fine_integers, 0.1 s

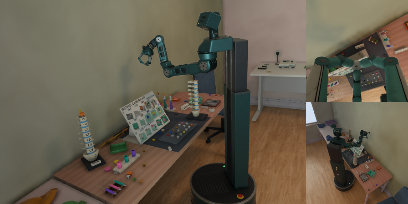R 516 -336 495, 30 -18 -94, -95 6 -32, 18, tips 0 -18 135, 15 8 134, -15 9 135. Base. Camera 472 1585 841, 1 -94 -33, -99 3 -12
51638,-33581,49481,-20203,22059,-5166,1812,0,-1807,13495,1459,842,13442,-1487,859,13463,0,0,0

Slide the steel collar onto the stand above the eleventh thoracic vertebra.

52070,-33885,46353,-20203,22467,-3795,330,0,-1323,13217,972,550,13076,-895,478,13123,0,0,-1
